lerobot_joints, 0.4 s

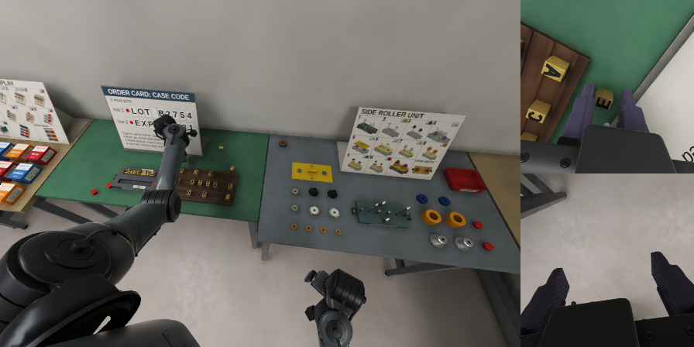R joints -1 10 -36 114 24 -108 13, 350 -101 922, 0 0 -100, 0 -100 0, 94. L joints 22 25 40 61 43 -95 55, 376 691 911, 0 0 -100, 59 80 0, 29. Torso joints 548. Base. Head 42 59. Camera 211 46 1666, 39 35 -85, 67 -74 0
{"right_j1.pos": -1.4, "right_j2.pos": 10.3, "right_j3.pos": -35.9, "right_j4.pos": 114.2, "right_j5.pos": 24.2, "right_j6.pos": -108.5, "right_j7.pos": 13.4, "right_grip.pos": 100, "left_j1.pos": 22.5, "left_j2.pos": 25.4, "left_j3.pos": 39.7, "left_j4.pos": 60.6, "left_j5.pos": 42.6, "left_j6.pos": -95.4, "left_j7.pos": 55.1, "left_grip.pos": 31, "t1.pos": 548.2, "forward.pos": 0.0, "left.pos": 0.0, "turn_left.pos": 0.0, "pan.pos": 42.0, "tilt.pos": 58.5}

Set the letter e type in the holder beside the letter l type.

{"right_j1.pos": -1.5, "right_j2.pos": 10.3, "right_j3.pos": -35.8, "right_j4.pos": 114.2, "right_j5.pos": 24.2, "right_j6.pos": -108.5, "right_j7.pos": 13.4, "right_grip.pos": 100, "left_j1.pos": 22.6, "left_j2.pos": 24.7, "left_j3.pos": 39.1, "left_j4.pos": 61.3, "left_j5.pos": 39.9, "left_j6.pos": -95.2, "left_j7.pos": 51.7, "left_grip.pos": 31, "t1.pos": 548.2, "forward.pos": -0.1, "left.pos": -0.1, "turn_left.pos": 0.0, "pan.pos": 41.9, "tilt.pos": 58.5}
